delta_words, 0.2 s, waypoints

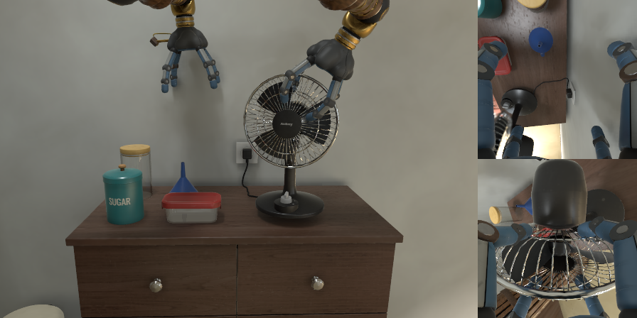R 173 65 963, -49 82 29, 31 47 -83, 111, tips 0 -65 178, 61 -6 178, -5 65 178, -62 9 178. L -158 20 1210, 9 99 9, -70 0 71, 195, tips 0 110 179, 110 0 179, 0 -110 179, -110 0 179. Camera 413, 0 23 97, 100 -1 0

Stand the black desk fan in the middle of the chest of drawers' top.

R left 36 up 5 away 26 tipaway 1 ccw 4 tipleft 1 close 15t500521495i469507491m505463490r535490489 L left 2 away 1 tipaway 0
